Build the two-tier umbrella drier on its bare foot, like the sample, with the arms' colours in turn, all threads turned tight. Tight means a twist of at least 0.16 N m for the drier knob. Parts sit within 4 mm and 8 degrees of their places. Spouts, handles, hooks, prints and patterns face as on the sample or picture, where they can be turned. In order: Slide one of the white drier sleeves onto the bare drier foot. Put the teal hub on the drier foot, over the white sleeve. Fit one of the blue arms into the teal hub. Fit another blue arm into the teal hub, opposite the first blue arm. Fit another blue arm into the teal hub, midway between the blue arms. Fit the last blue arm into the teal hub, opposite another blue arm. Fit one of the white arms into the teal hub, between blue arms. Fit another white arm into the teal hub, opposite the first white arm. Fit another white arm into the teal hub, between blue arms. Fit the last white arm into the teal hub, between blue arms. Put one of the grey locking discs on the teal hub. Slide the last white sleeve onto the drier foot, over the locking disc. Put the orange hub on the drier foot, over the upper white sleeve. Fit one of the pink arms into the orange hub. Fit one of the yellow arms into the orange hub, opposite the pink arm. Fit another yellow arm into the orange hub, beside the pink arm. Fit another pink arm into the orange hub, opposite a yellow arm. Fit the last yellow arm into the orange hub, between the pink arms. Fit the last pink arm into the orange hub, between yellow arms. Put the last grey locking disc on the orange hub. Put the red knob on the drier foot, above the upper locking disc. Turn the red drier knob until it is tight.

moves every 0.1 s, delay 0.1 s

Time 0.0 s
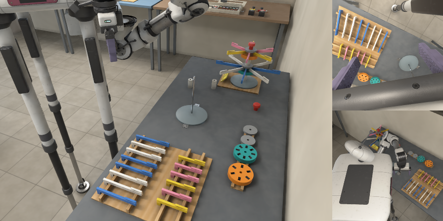C538 R455584432500600499474501597110e525558481

hold
Re502505494
Re504514484
Re504520477
Re503516482
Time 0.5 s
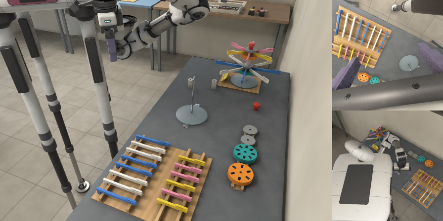C538 R455584432500600499474501597110e526560479

hold
hold
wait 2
B500501500
B498507500
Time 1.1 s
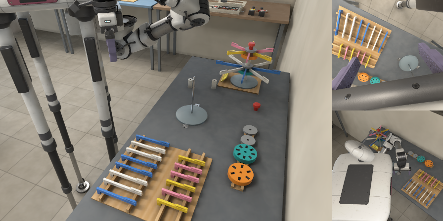C538 R455584432500600499474501597110e526564474

B494516500
B491525500
B488533500
B487537500
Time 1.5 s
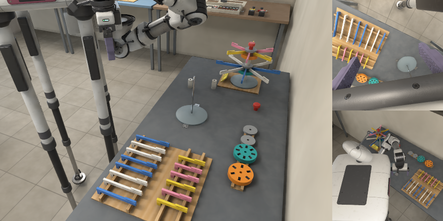C538 R452584437500600499474500597110e523564479

B486539500
B487538500
B488534500
B491527500
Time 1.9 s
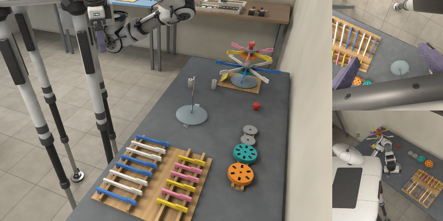C538 R443584450500600499474501597110e514564492

B494518500
B497509500
hold
hold
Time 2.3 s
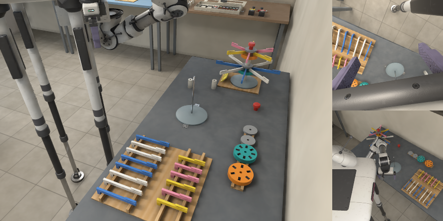C538 R438584458500600499474501597110e509564499

hold
hold
hold
R507504501
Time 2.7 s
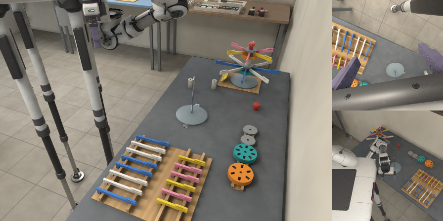C538 R438584457500600499474501597110e509564499

R517508502500500499500
R532515504e516514525
R542521506e520515540
R550525507e519513553
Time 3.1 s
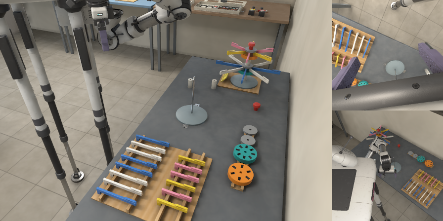C538 R446588458501600499474501597110e512567503

R551526508e515511556
R549525508500499501500e510509555
R545524510500498503500e506508555
R539525518498494506500e505517558
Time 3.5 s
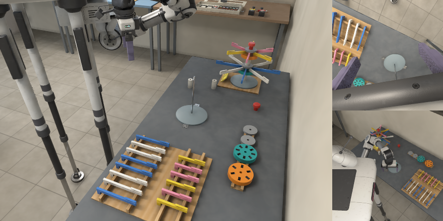C538 R466598461499600499473501596110e519572525

R534528528497492508500e501522568
R530529535496490510500e493522575
R529530537496490510460e486523576
R527530538495490511460e484537569
